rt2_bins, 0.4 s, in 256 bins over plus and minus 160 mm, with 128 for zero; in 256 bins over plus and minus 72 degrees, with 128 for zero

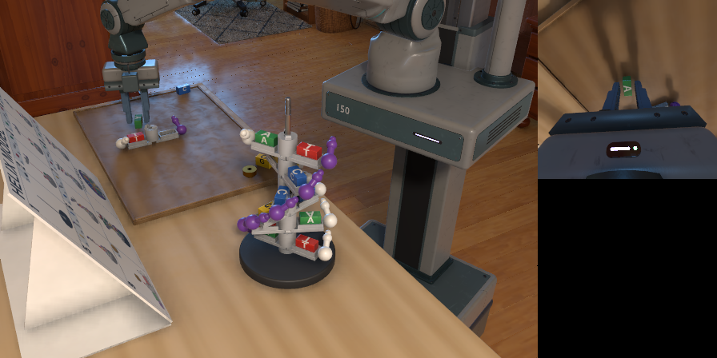R 448 -415 30, 0 0 -100, -75 66 0, 26. Camera 1116 574 598, -63 -57 -54, -67 75 -1

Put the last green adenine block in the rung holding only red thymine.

0 128 128 128 128 128 128 255
